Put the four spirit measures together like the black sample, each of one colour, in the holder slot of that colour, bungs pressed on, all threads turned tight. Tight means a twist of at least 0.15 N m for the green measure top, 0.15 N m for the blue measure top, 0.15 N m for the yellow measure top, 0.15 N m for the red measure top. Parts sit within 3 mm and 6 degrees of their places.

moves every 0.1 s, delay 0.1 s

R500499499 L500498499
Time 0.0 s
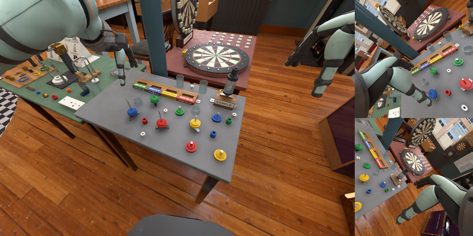C550 R559537305500600500512500599081t513490603i518589604m503590605e620513249 L463555340500600500488500401081t513510603i518411604m503410605e394536292 E507539

R500495498 L500494498e500492498
R500486497501500500500e499490499 L500486497501500500500e498476492
R499478496e498482497 L500478497e499466489
R499476496e497479497 L499475496e500466490
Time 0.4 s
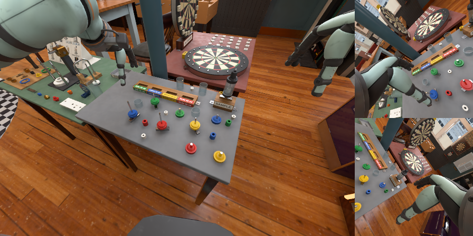C549 R559536307500600501512499599081t513490603i518589604m503590605e620515249 L463554341500600501488501401081t513510603i518411604m503410605e394534291 E507539

R500480498e498481499 L499479498e501473493
R500485502e498482499 L500486501e502477495
R501494503499500500500 L501495502499500500500e501486497
R501500502 L500500502e502495500
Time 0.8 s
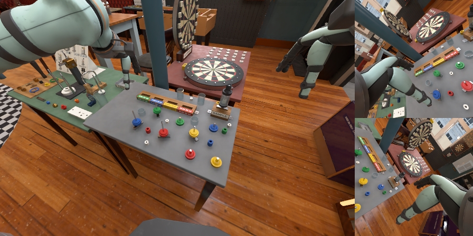C546 R560539313500600501512499599081t513490603i518589604m503590605e620516254 L464557347500600501488500401081t513510603i518411604m503410605e394531294 E507539

Le501501501
hold
hold
L500497497
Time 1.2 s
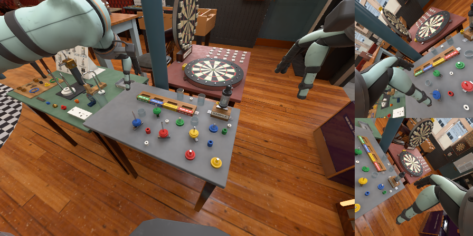C547 R560539313500600500512500599081t513490603i518589604m503590605e620516253 L464557347500600500488500401081t513510603i518411604m503410605e395529293 E507539

R499498497 B501503500
B503509499
B505516497
B508523496
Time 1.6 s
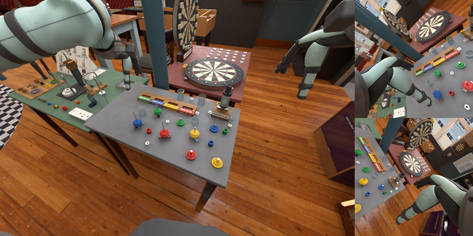C546 R560540313499600500512500599081t513490603i518589604m503590605e620516254 L464557348499600500488500401081t513510603i518411604m503410605e394529293 E507539

B510531496
B512537495
B514543493
B516549493
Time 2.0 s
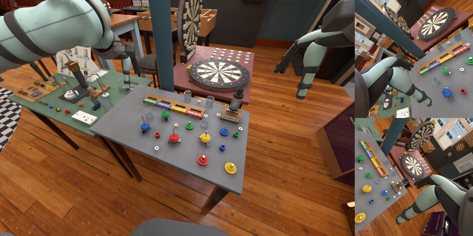C547 R560539313500600500512500599081t513490603i518589604m503590605e622515254 L463557348500600500488500401081t513510603i518411604m503410605e396529292 E507539

B518553492
B519557491
B520561491
B521563491
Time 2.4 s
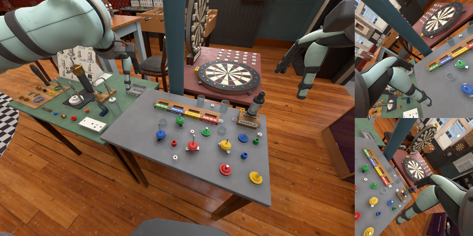C547 R560540313500600500512500599081t513490603i518589604m503590605e623516253 L464557348500600500488500401081t513510603i518411604m503410605e397529291 E507539

B522565491
B522566490
B522566490
B522566490
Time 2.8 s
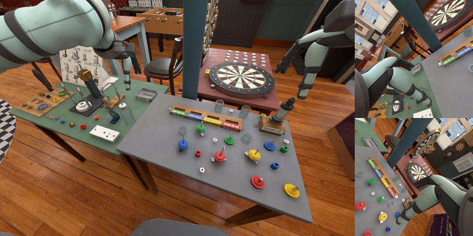C547 R560539313500600500512500599081t513490603i518589604m503590605e624516253 L464557347500600500488500401081t513510603i518411604m503410605e398529291 E507539

B522563491
B521561491
B519558491
B518554492
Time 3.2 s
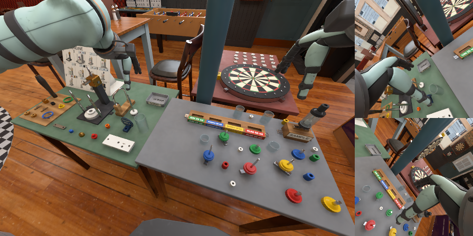C547 R560539313500600500512500599081t513490603i518589604m503590605e624515252 L464557347500600500488500401081t513510603i518411604m503410605e398529291 E507539

B516549493
B514544494
B513538494
B511532495
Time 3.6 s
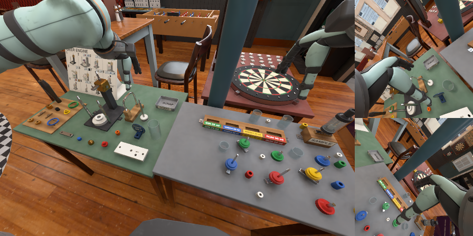C547 R560539312500600500512500599081t513490603i518589604m503590605e623515253 L464557347500600500488500401081t513510603i518411604m503410605e397529291 E507539

B508525497
B506517498
B503510498
hold
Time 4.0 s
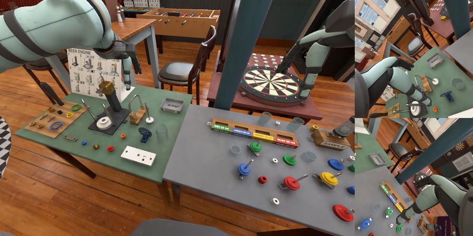C547 R560539312500600500512500599081t513490603i518589604m503590605e622515253 L464557347500600500488500401081t513510603i518411604m503410605e396529292 E507539

hold
hold
hold
hold
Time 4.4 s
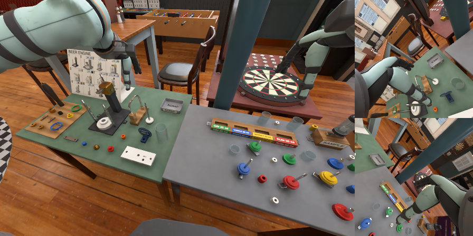C547 R560539313500600500512500599081t513490603i518589604m503590605e620516254 L464557347500600500488500401081t513510603i518411604m503410605e394529293 E507539

hold
hold
hold
hold
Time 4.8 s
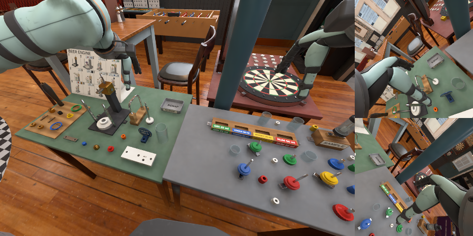C547 R560539312500600500512500599081t513490603i518589604m503590605e620515254 L464557347500600500488500401081t513510603i518411604m503410605e395529293 E507539

E489500
E465499
E433498
E400496
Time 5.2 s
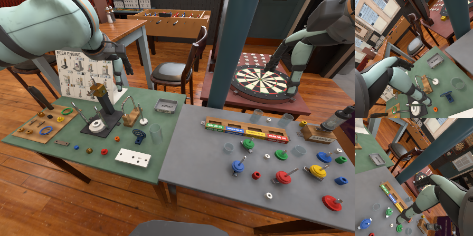C547 R553539317500600500504500600081t513490603i518589604m503590605e618515263 L454557344500600500496500400081t513510603i518411604m503410605e390529284 E502539

E376496
E363495
E364496
E379496
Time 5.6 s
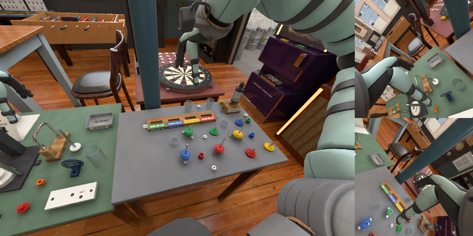C544 R501540331500600500453500588081t513490603i518589604m503590605e584516318 L403558304500600500547500412081t513510603i518411604m503410605e377530220 E472538

E405497
E440498
hold
hold
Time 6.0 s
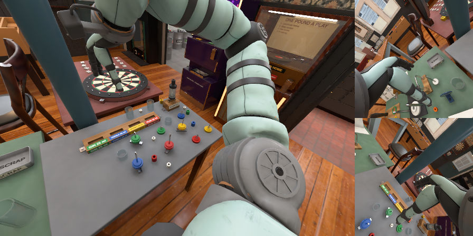C542 R462541323500600500422500563081t513490603i518589604m503590605e544517343 L381559260500600500578500437081t513510603i518411604m503410605e390531173 E449537

hold
hold
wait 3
R501499498
R500501496498499500500
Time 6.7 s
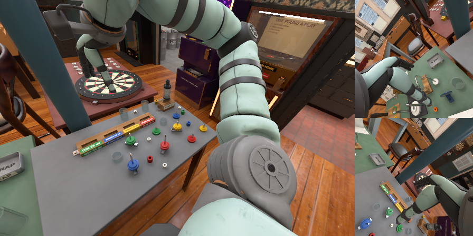C541 R460541322500600500421500561081t513490603i518589604m503590605e541517344 L380559258500600500579500439081t513510603i518411604m503410605e392531170 E448537

R498503491494497501500
R497505486491496501500
R497507482487495501500
R496508477483495502500
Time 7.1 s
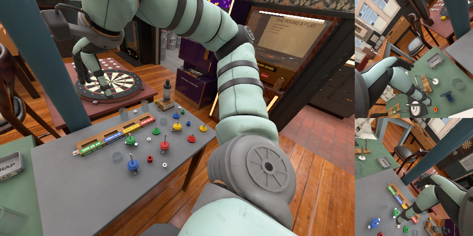C541 R458543317500599490418506557081t513490603i518589604m503590605e540519345 L380559258500600500579500439081t513510603i518411604m503410605e392531170 E448537

R496507471479494503500e498511504
R497505465475494503500e501512505
R498501461470495503500
R499494459464496503500
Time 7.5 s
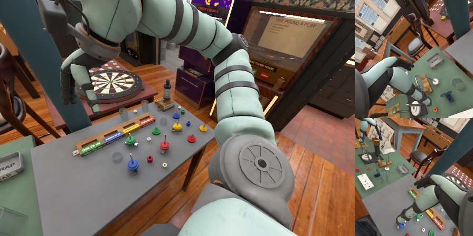C541 R456546303498590457413520545081t513490603i518589604m503590605e540524347 L380559257500600500579500439081t513510603i518411604m503410605e392531170 E448537

R500486458459497503500e501523507
R502477461455499502500e504523506
R503467468450502500500e504527506
R502457478446505498500e506531506
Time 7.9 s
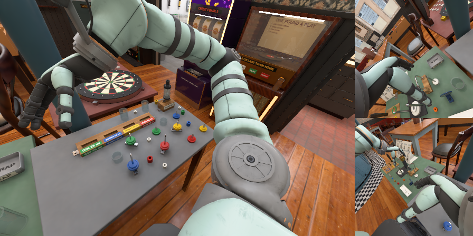C541 R456538284498547412411540524081t513490603i518589604m503590605e540533349 L380559257500600500579500439081t513510603i518411604m503410605e392531170 E448537

R500449493442507496500e508532505
R498446511439509493500e509532503
R496448531436511490500e513535502
R494455550434513487500e516535500
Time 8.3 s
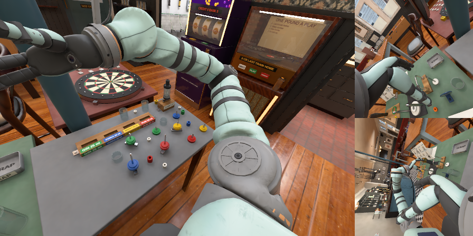C541 R455513284486463408417554491081t513490603i518589604m503590605e544545351 L381559257500600500579500439081t513510603i518411604m503410605e392531170 E448537

R492470568433514484500e518534498
R492488581432515482500e519533496
R494510588432515480500
R499532588433515478500e521530491
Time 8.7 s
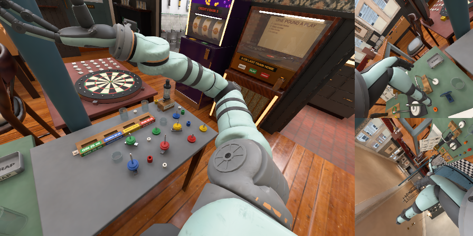C541 R451501318454412485424547455081t513490603i518589604m503590605e552558350 L381559257500600500579500439081t513510603i518411604m503410605e392531170 E448537

R506553582434515476500e525527489
R515569569436515475500e526523488
R523579554439515475500e526519487
R530582538441514475500e526513486
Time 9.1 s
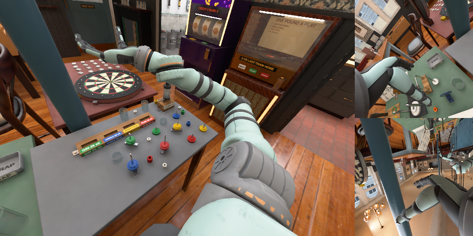C541 R454529354435462566425519437081t513490603i518589604m503590605e564568345 L381559257500600500579500439081t513510603i518411604m503410605e392531170 E448537

R536579522442513476500e526505486
R540572507443512478500e526498487
R541561495445512481500e524492488
R540549487448513482500e522486490
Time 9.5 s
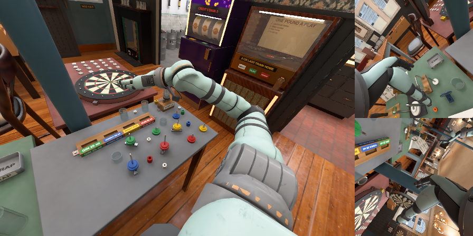C541 R470566363450548572416494446081t513490603i518589604m503590605e576572339 L380559258500600500579500439081t513510603i518411604m503410605e392531170 E448537

R537536481452514484500e518482492
R534526478455514485500e516481493
R530516476459513486500e513481494
R526509476463511487500e508482496
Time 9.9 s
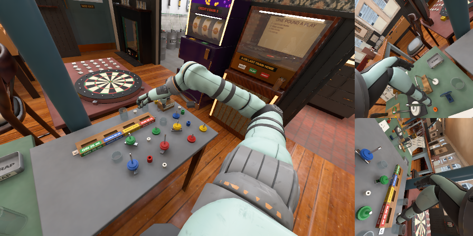C541 R487582353477593527405484473081t513490603i518589604m503590605e585567334 L380559258500600500579500439081t513510603i518411604m503410605e392531170 E448537

R523504477468510488500e508483496
R518499480473509490500e506485497
R514497483477508491500e502487499
R512496485481506492500
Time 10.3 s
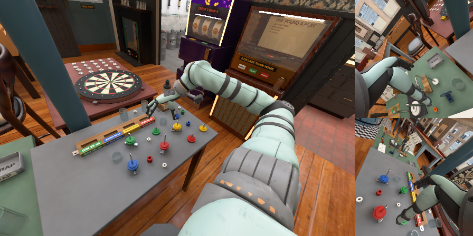C541 R496585343493599485401492493081t513490603i518589604m503590605e589561332 L380559258500600500579500439081t513510603i518411604m503410605e391531170 E448537

R509495489486504494500
R506496492491503496500
R503497495495501498500
R501498497498500499500
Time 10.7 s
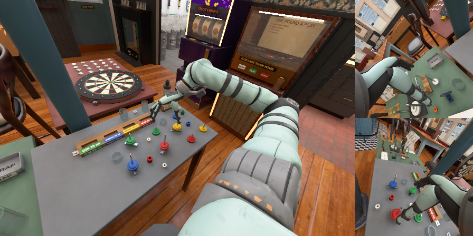C541 R499584338500594467400500500081t513490603i518589604m503590605e590558331 L380559258500600500579500439081t513510603i518411604m503410605e391531170 E448537

hold
hold
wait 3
R501497498
hold
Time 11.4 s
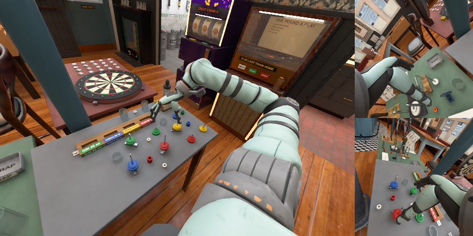C541 R499584338500594466400500500081t513490603i518589604m503590605e590557331 L380559258500600500579500439081t513510603i518411604m503410605e391531170 E448537

hold
hold
R500501498t500505501i500495501m500494500
R500506498t500511501i500489501m500489500
R501514499i500488501m500488500
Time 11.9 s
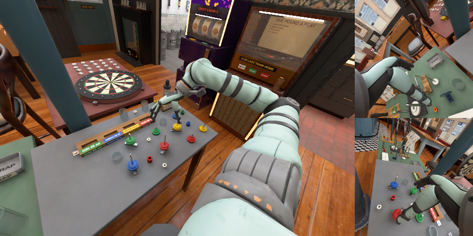C541 R499584338500594466400500500081t513490604i518588605m503589605e590558331 L380559258500600500579500439081t513510603i518411604m503410605e391531170 E448537

R501519499t500513500i500488500m500488500
R501521499t500505500i500498500m500499500
R501521499t501519500i500489500m500494500
R500517498t500503500i500497500
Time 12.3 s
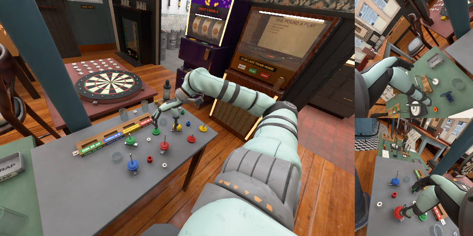C541 R500592338500594466400500500058t513504604i518574606m503575605e591561330 L380559258500600500579500439081t513510603i518411604m503410605e391531170 E448537

R500511498t500512500i500493500
R501505499t499496500i500502500
hold
hold
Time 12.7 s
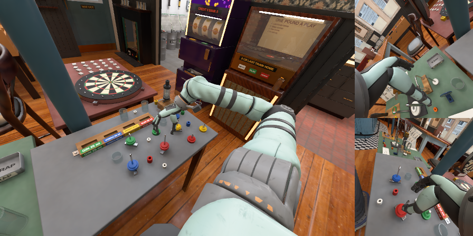C541 R500598338500594466400500500045t513513605i518569606m504572605e591564330 L380559258500600500579500439081t513510603i518411604m503410605e391531170 E448537

hold
R501506499
R501515499
R501524499
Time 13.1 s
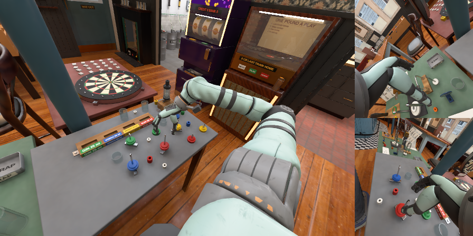C541 R500600338500594466400500500051t512508605i518571606m504572605e591565330 L380559258500600500579500439081t513510603i518411604m503410605e391531170 E448537

R500530499
R500531499
R501530498
R501523499
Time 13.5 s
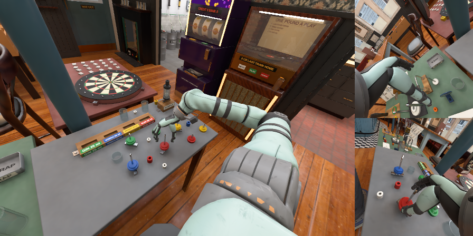C541 R500613338500594465400500500051t512508605i518571606m504572605e591572328 L380559258500600500579500439081t513510603i518411604m503410605e391531170 E448537

R500514499
R500506499
hold
hold
